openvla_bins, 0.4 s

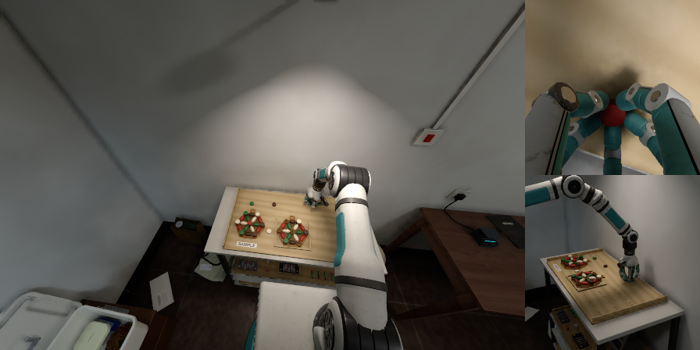R 316 179 1110, 1 70 71, -84 -39 39, 22, tips 0 -19 146, 18 -6 146, 11 15 145, -11 16 145, -18 -6 145. Base. Camera 954, 0 -70 -71

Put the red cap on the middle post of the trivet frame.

107 128 89 128 129 129 12 128 128 128 128 128 128 128 128 128 128 128 128 128 128 128 128 128 128
